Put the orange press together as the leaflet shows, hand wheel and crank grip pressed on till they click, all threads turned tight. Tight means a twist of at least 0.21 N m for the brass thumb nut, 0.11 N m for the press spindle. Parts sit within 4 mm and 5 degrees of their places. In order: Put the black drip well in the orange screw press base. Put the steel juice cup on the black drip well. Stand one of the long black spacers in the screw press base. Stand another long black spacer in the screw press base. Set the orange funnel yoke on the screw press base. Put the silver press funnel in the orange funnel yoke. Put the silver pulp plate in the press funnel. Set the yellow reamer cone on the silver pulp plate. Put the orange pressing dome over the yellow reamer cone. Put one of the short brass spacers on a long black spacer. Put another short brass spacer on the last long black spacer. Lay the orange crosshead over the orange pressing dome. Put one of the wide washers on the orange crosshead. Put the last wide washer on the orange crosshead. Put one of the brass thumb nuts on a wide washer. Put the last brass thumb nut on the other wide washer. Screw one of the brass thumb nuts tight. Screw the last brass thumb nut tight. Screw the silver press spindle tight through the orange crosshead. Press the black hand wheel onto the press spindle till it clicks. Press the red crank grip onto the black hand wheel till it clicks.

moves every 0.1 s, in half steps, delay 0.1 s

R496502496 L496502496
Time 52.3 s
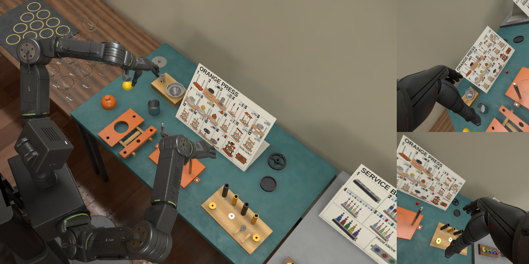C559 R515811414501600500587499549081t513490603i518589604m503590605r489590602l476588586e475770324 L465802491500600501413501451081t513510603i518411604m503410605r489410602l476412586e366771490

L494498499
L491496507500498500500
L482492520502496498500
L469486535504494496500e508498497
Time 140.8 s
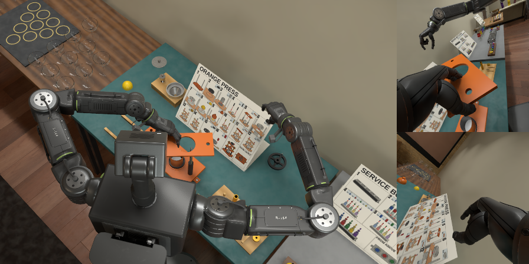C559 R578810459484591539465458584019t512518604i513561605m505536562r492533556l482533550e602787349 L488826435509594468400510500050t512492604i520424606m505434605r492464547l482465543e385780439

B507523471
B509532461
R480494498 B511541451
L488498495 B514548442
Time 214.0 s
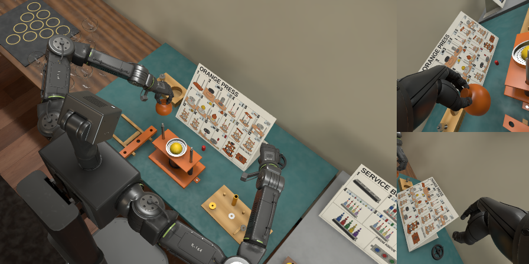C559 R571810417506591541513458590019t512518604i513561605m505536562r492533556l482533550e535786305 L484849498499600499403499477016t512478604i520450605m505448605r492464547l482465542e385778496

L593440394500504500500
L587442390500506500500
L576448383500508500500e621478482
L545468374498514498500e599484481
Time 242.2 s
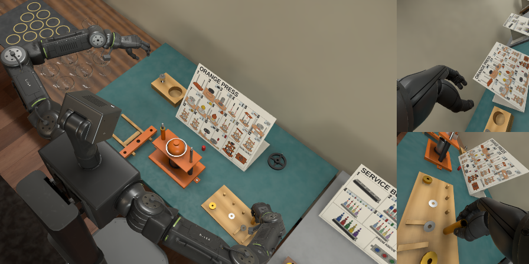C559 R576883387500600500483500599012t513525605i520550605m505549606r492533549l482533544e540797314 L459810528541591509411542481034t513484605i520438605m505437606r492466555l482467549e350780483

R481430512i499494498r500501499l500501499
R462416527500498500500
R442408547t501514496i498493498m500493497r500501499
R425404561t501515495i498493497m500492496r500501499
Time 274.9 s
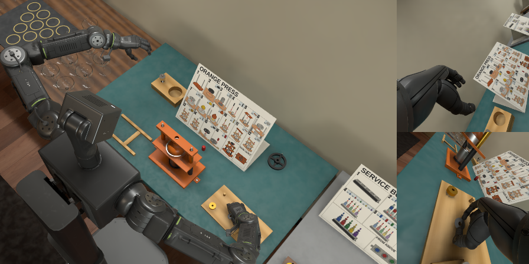C559 R554900394498600505470494595011t515522591i516553592m505538553r492535547l482535543e539806318 L459810527542590509412543481048t512491605i517430606m503430606r489430602l477428592e350780483

R498476498t500510495
R498474498
R498478496
R496484496
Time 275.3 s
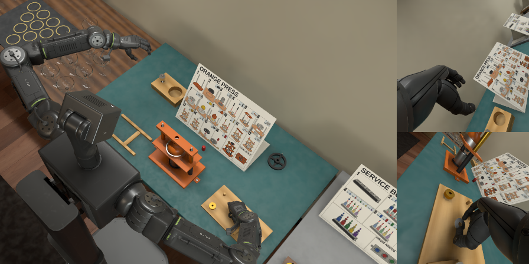C559 R554896394498600505470494595011t514522592i515553592m505538553r491536547l482535543e539803317 L459810527542590509412543481048t512491605i517430606m503430606r489430602l477428592e350780483

hold
hold
hold
R498500498
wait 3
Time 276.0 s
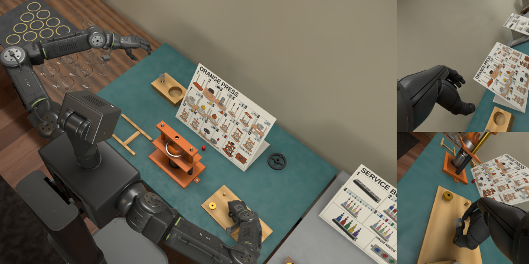C559 R554894394498600505470494595011t514522592i515553592m505538553r491536547l482535543e539802316 L459810527542590509412543481048t512491605i517430606m503430606r489430602l477428592e350780483

R491490513
R485476531
R477460554
R470450571
R467444579498502500500
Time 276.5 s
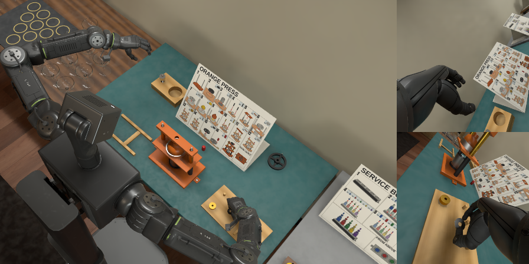C559 R553892397498600506470494595011t514522592i515553592m505538553r491536547l482535543e540801317 L459810527542590509412543481048t512491605i517430606m503430606r489430602l477428592e350780483

R463442583e530486574
R463440583e531484582
R463438583
R463436581
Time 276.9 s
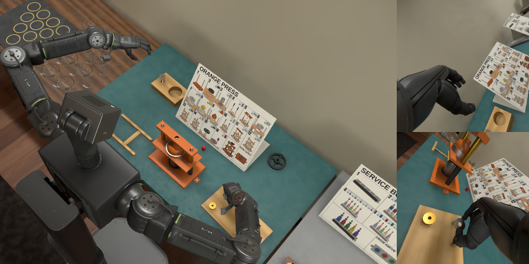C559 R548883410498600505471495595011t514522592i515553592m505538553r491536547l482535543e543798323 L459810527542590509412543481048t512491605i517430606m503430606r489430602l477428592e350780483

R461436580498502500500
R459434578
R458432576
R458428574t499511494i502488496
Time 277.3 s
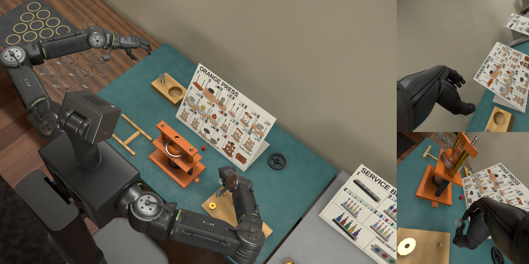C559 R543874423498600504471495596011t514522592i515553592m505538553r491536547l482535543e546793331 L459810527542590509412543481048t512491605i517430606m503430606r489430602l477428592e350780483

R460426572498504500500
R460424568e512474589
R457424566t501510494i503487493
R457422564500502498500
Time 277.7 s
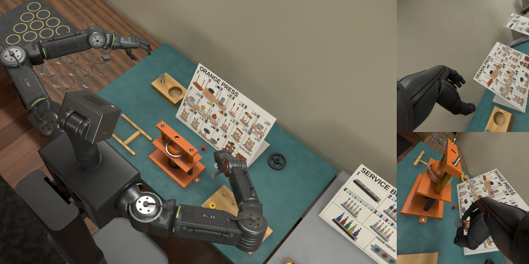C559 R537862435497600504473496596011t513523591i514554594m505538553r491536547l482535543e548789339 L459810528542590509412543481048t512491605i517430606m503430606r489430602l477428592e350780483

R453422562500502498500t501507496i502488493
R447424559t500505497i500490494
R441428557498504500500
R432434554e494472591
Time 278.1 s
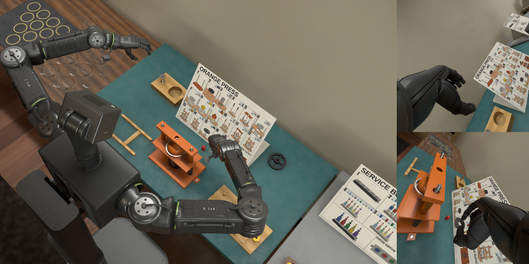C559 R531850445498600503473496596010t514523591i515554594m505538553r491536547l482535543e549783348 L459810528542590509412543481048t512491605i517430606m503430606r489430602l477428592e350780483

R424440551498504500500i502489494e490468593
R416446547
R409454542498504500500
R403460538
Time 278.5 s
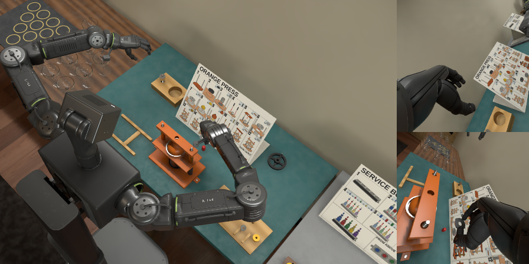C559 R521840454498600502475497597010t514523591i514554594m505538553r491536547l482535543e548777358 L459810528542590509412543481048t512491605i517430606m503430606r489430602l477428592e350780483

R401464535
R396468533500504500500t500506497e472482593
R396474531498504500500i502488493
R394482531498504500500t500507497
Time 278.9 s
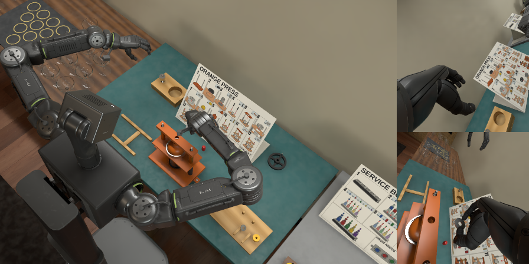C559 R507834460498600502477498597011t514523591i514554594m505538553r491536547l482535543e545773369 L459810528542590509412543481048t512491605i517430606m503430606r489430602l477428592e350780483

R394494531498506500500t500508496i502487493
R398514531496506500500t501509495i503487492
R406534528496508500500i503487493
R427552520
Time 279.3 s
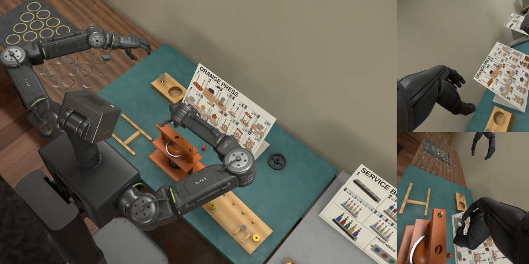C559 R491832466498600500480499598011t514522591i514554593m505538553r491536547l482535543e540770382 L459810528542590509412543481048t512491605i517430606m503430606r489430602l477428592e350780483

R451558512498504500500t500509495e473542557
R474546502
R488528497
hold
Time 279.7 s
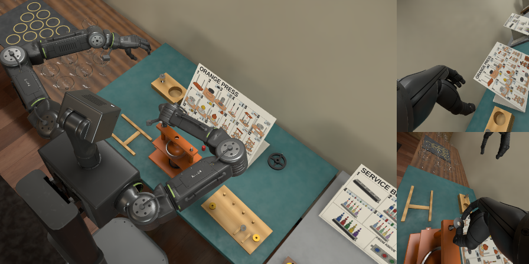C559 R482840469498600498482501598011t515522591i516553593m505538553r491536547l482535543e536775391 L459810528542590509412543481048t512491605i517430606m503430606r489430602l477428592e350780483

hold
hold
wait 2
R499504494
R499508492500502500500
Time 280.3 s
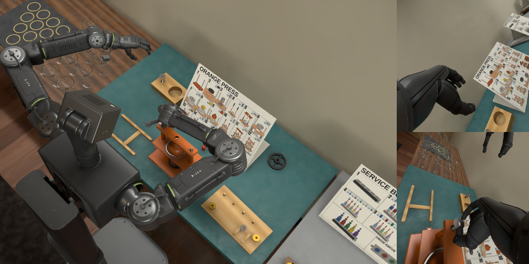C559 R482841469498600499482501598011t515522591i516553593m505538553r491536547l482535543e535775391 L459810528542590509412543481048t512491605i517430606m503430606r489430602l477428592e350780483

R501512492500502502500
R501514492500502504500
R501514492
R501512494
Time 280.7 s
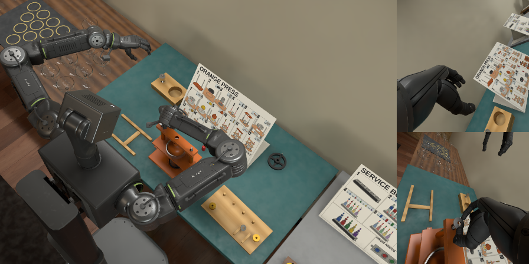C559 R483842469497600499483500599011t515522591i516553593m505538553r491536547l482535543e536776391 L459810528542590509412543481048t512491605i517430606m503430606r489430602l477428592e350780483

R499510494
R498508496
R498508496
R497508494
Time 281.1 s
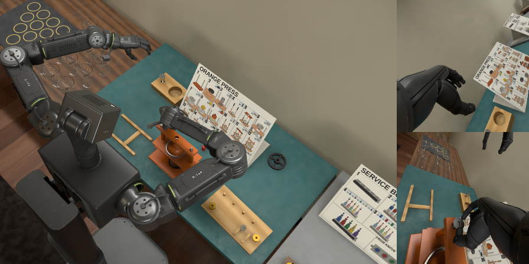C559 R483843469496600499483500599011t515522591i516553593m505538553r491536547l482535543e536778390 L459810528542590509412543481048t512491605i517430606m503430606r489430602l477428592e350780483

R497508494
R497510494
R497512494
R497514494
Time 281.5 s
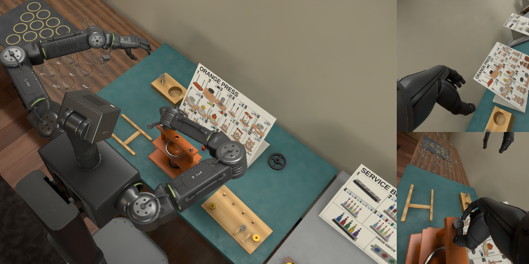C559 R483844469496600499483500599011t515522591i516553593m505538553r491536547l482535543e536778391 L459810528542590509412543481048t512491605i517430606m503430606r489430602l477428592e350780483

R497518494
R497520494
R497520494
R497520494
